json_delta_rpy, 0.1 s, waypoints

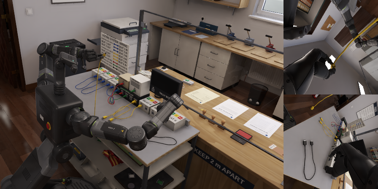R 505 -398 1073, 34 0 -94, 0 100 0, 20, tips 15 22 124, 15 72 125, 6 43 74, -10 40 66, -22 39 60. L 307 -5 1383, 68 -68 25, 71 70 -4, 3, tips 17 -34 124, 17 -59 125, 7 -45 62, -10 -43 56, -22 -41 50. Base. Camera -496 -1205 1941, 61 62 -49, 75 -66 9

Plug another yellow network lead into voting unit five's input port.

{"right": {"position": {"x": 0.1, "y": 0.1, "z": 0.2}, "rotation": {"roll": -0.1, "pitch": -0.2, "yaw": 0.0}, "grip": 0.20, "thumb": {"thumb_x": -0.3, "thumb_y": 0.0, "thumb_z": 0.3}, "index": {"index_x": -0.2, "index_y": -1.6, "index_z": -0.2}, "middle": {"middle_x": -0.1, "middle_y": 0.2, "middle_z": 0.3}, "ring": {"ring_x": 0.0, "ring_y": 0.0, "ring_z": 0.1}, "little": {"little_x": 0.2, "little_y": 0.1, "little_z": -0.5}}, "left": {"position": {"x": 1.8, "y": 14.0, "z": 17.6}, "rotation": {"roll": -0.3, "pitch": -0.3, "yaw": -0.5}, "grip": 0.00, "thumb": {"thumb_x": 2.6, "thumb_y": -20.4, "thumb_z": -7.4}, "index": {"index_x": 1.4, "index_y": 19.7, "index_z": -8.8}, "middle": {"middle_x": 0.0, "middle_y": -0.1, "middle_z": 0.0}, "ring": {"ring_x": -0.2, "ring_y": 0.2, "ring_z": -0.1}, "little": {"little_x": 0.8, "little_y": 0.0, "little_z": 0.7}}, "base": {"forward": 0.1, "left": -0.9, "turn_left": 0.0}}
